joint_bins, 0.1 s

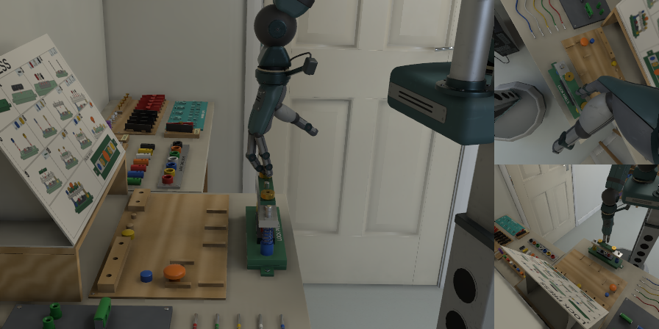R joints -77 35 116 29 -18, 147 385 181, 4 -60 -80, -6 80 -60, 96, tips 15 -12 123, 23 104 125, 6 106 125. Torso joints 770. Base. Camera -808 759 558, 89 -27 -37, -28 -96 3

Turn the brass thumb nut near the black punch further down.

129 129 125 129 83 255 128 128 128 128 128 128 128 128 128 128 128 128 128
